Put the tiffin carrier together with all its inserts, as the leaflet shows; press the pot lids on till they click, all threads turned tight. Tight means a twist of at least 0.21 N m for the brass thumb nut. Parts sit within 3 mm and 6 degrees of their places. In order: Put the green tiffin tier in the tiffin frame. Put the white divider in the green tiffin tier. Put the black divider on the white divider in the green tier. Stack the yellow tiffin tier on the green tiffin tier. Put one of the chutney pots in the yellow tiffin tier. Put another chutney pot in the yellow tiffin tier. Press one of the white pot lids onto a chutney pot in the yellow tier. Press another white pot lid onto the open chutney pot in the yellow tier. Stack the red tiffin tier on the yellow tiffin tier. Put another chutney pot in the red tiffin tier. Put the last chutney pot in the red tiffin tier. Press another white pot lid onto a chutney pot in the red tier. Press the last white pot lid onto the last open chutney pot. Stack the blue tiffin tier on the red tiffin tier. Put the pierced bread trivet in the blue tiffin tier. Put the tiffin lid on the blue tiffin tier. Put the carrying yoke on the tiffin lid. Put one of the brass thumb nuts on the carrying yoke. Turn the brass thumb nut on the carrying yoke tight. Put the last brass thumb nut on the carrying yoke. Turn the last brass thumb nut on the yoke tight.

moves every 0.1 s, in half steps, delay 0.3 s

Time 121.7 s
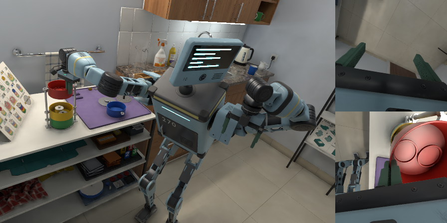C530 R397672546500600500411500546003e458624500 L594627434501600499583499444110e662601455

hold
hold
R501522502
R501548502
R500566500e496528493
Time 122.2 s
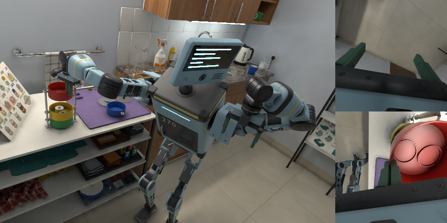C530 R397673545500600500411500546003e458625500 L594627434500600499583499444110e662601455

R499570498
R500560500
R500544500
R500528500
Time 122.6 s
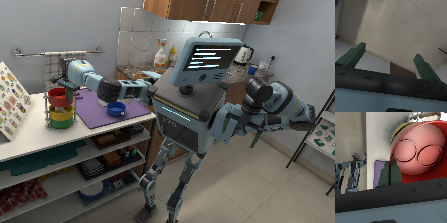C530 R397686545500600500411500546003e458631498 L594627434500600499583499444110e662601455

R500518500
R500510500
hold
hold
